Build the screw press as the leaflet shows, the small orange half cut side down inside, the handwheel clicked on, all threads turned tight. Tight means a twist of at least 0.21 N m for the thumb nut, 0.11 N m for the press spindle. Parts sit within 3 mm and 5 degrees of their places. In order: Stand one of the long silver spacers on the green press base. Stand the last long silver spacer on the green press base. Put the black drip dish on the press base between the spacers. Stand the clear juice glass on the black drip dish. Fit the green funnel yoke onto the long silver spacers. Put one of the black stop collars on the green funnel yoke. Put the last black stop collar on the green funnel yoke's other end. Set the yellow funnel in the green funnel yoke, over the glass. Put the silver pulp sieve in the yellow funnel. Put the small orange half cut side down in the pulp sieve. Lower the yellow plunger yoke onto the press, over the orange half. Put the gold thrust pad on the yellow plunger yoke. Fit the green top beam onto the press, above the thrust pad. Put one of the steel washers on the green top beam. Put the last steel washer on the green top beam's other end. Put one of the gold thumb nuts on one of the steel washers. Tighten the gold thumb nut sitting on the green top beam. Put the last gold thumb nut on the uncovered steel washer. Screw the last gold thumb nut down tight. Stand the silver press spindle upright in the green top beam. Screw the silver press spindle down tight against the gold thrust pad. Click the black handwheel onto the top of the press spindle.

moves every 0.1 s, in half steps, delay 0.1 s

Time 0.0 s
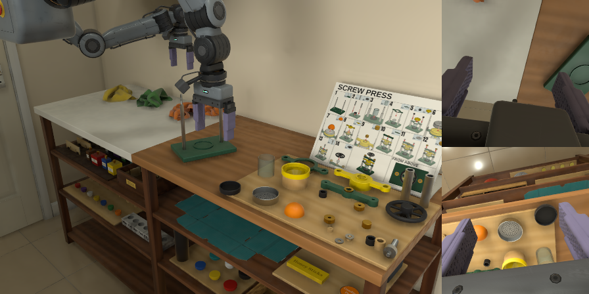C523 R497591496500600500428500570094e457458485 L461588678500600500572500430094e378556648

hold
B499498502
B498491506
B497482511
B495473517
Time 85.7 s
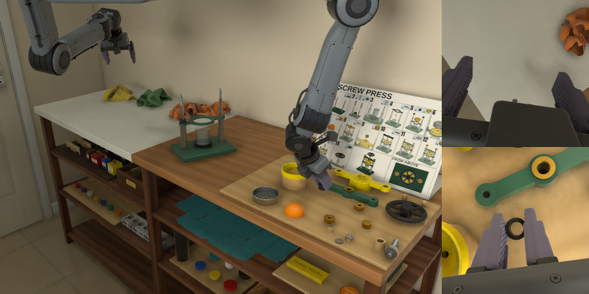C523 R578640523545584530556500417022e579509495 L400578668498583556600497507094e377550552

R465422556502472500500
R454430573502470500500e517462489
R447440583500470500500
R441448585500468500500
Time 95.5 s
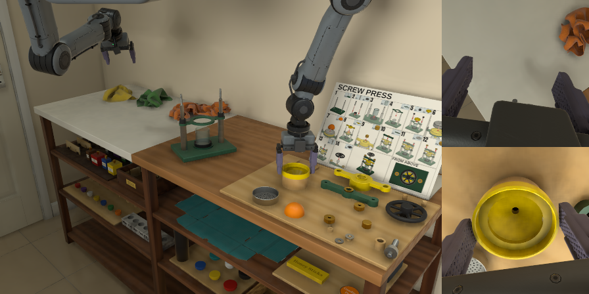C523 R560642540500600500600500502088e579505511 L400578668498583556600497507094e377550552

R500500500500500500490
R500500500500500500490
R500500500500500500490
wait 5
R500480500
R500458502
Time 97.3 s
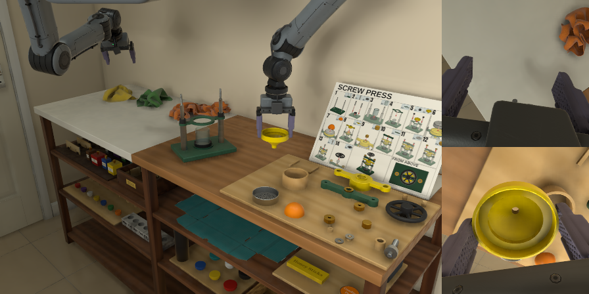C523 R540615557500600500600500494088e581496517 L400578668498583556600498507094e377550552

R418474561500510500500
R418478563500510500500
R420480566500510500500
R420478566500510500500
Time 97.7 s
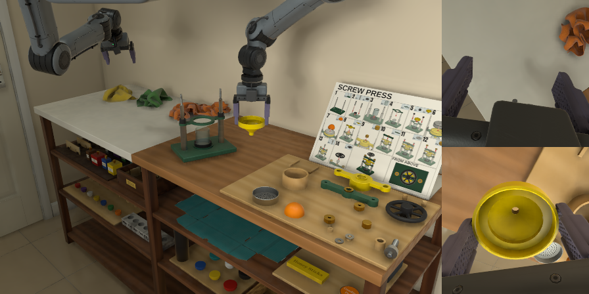C523 R522610571500600500599500486088e572501533 L400578668498583556600498507094e377550552

R422478566500510500500e446508577
R424476568500508500500
R428472572500508500500
R430470574500508500500
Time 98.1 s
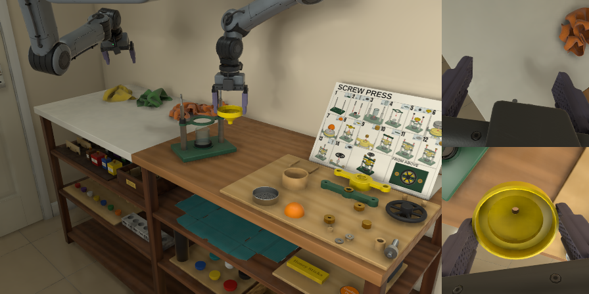C523 R505604586500600500598500480088e560503549 L400578668498583556600498507094e377550552

R432472576500508500500
R435474578500506500500
R439484581
R441498579
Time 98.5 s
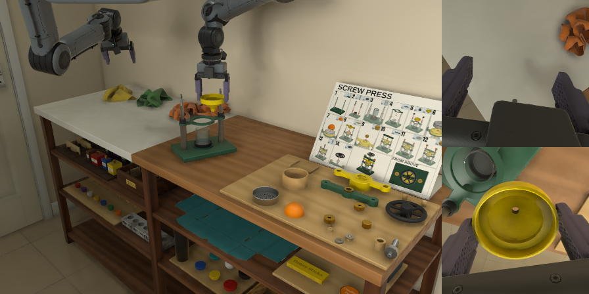C523 R491599603500600500597500475088e544502562 L400578668498583556600498507094e377550552

R452526565
R469550546
R485554521
R496542508
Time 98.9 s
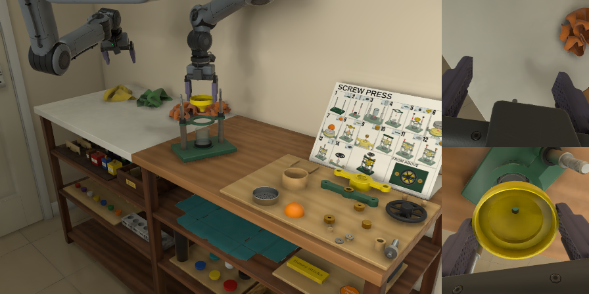C523 R483607614500600499597500475088e529506567 L400578668498583556600498507094e377550552

R502522502
R502506500
hold
hold
R500510498
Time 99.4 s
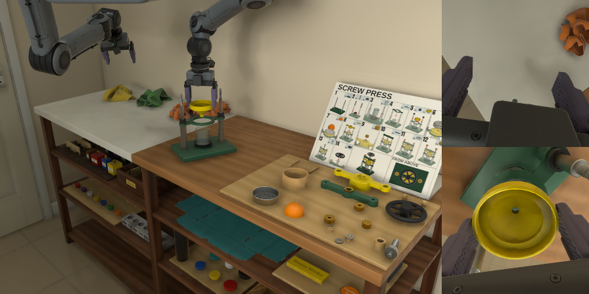C523 R483610614500600500597500476088e528507567 L400578668498583556600498507094e377550552

R500520500
R500522500
R500522500
R500530500
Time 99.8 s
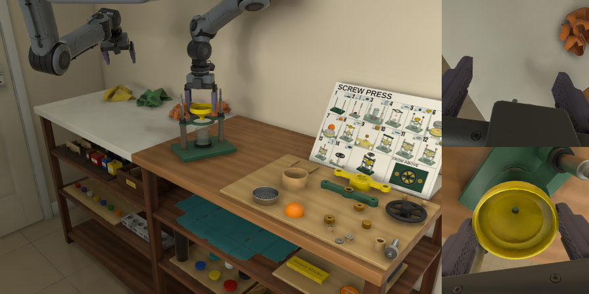C523 R483614614500600500597500476088e525509566 L400578668498583556600498507094e377550552

R500540500
R500536500
R500524500
hold
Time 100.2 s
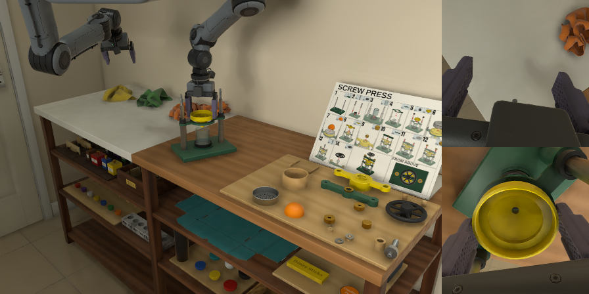C523 R483622614500600500597500476088e521512565 L400578668498583556600498507094e377550552

hold
R500502500
hold
hold
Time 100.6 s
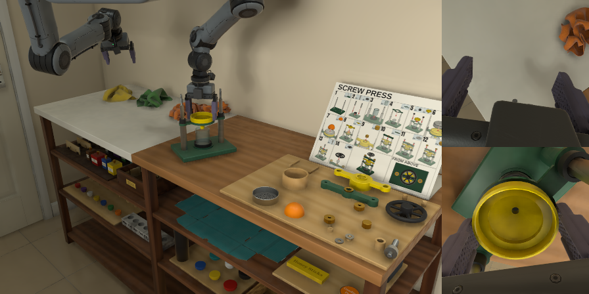C523 R483622614500600500597500476088e521513565 L400578668498583556600497507094e377550552

R500500500500500500510
hold
hold
hold
hold
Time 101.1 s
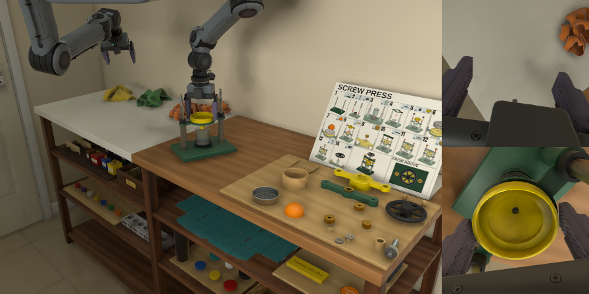C523 R483622614500600500597500475094e521513565 L400578668498583556600497507094e377550552

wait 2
R500484500
R504466496
R523454487
R542452470
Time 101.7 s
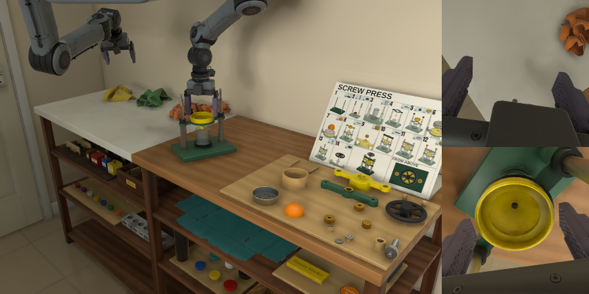C523 R485616613500600500597500476094e527510565 L400578668498583556600497507094e377550552

R557468447500498500500
R564490428500494500500
R561508413498490500500e587492451
R553518409498490502500e575496448
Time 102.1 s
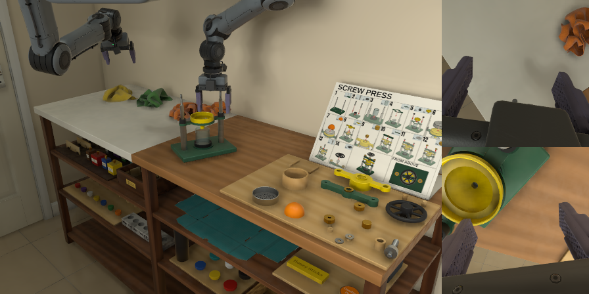C523 R498612598500600500598500480094e547507557 L400578668498583556600497507094e377550552

R545524406500490502500
R542528404500488500500
R540532404500488500500
R540532404500488500500
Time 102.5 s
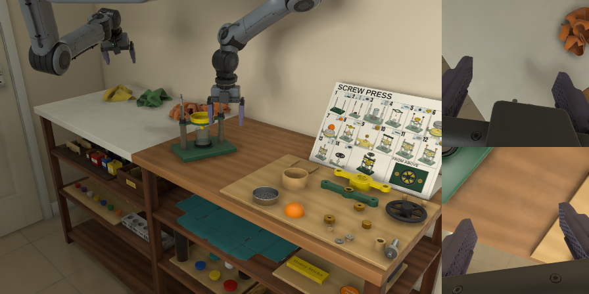C523 R508618577500600500599500488094e561508544 L400578668498583556600497507094e377550552

R540534404498488500500
R537534406498488500500
R537534406500490500500
R540534404500490500500
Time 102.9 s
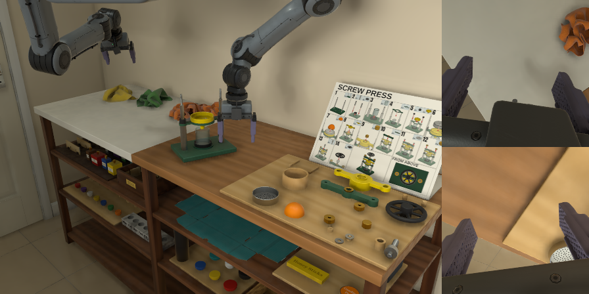C523 R516626556500600500600500497094e569509531 L400578668498583556600497507094e377550552

R541536406500492500500e531494444
R539536408
R541536408500498500500
R541536406
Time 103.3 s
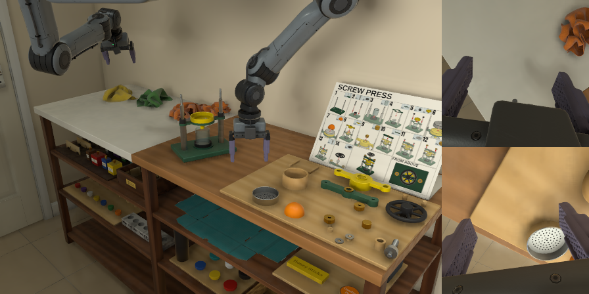C523 R525634536500600499600500501094e575508518 L400578668498583556600497507094e377550552

R539534414
R537532422
R527526441
R516520461e504506468
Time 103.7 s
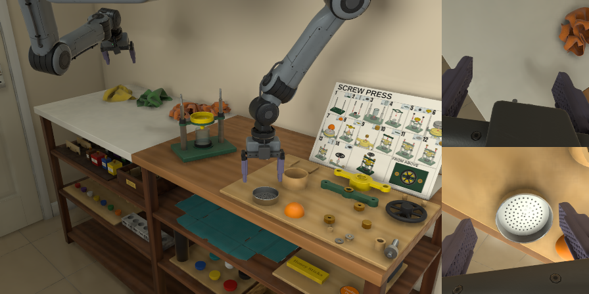C523 R533641519500600499600500501094e578508509 L400578668498583556600497507094e377550552

R507512484e501506476
Re501500490
hold
R500500500
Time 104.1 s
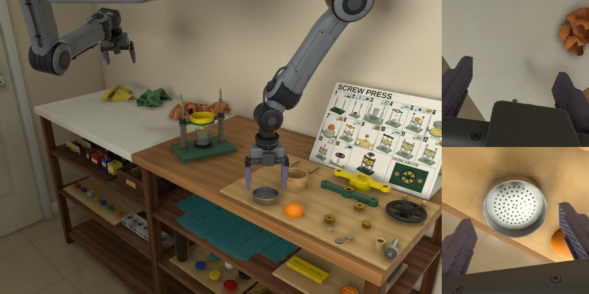C523 R534642517500600500600500501094e578509505 L400578668498583556600497507094e377550552

hold
hold
R500514502
R500530502
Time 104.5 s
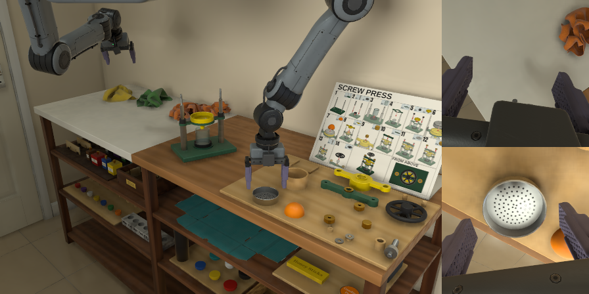C523 R534643517500600500600500501094e577510506 L400578668498583556600497507094e377550552

R498534500
R500528500
R500516500
hold
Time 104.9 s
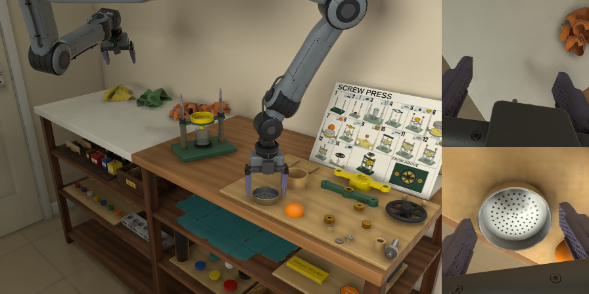C523 R534649517500600500600500501094e574514507 L400578668498583556600498507094e377550552

hold
R502498498500500500460
R502500500500500500460
R500500500500500500460
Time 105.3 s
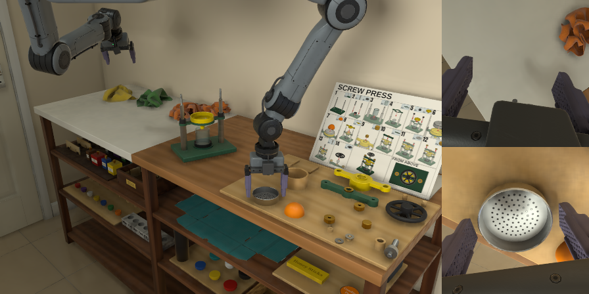C523 R534649517500600500600500501094e575514507 L400578668498583556600497507094e377550552

hold
hold
hold
R500500500500500500460
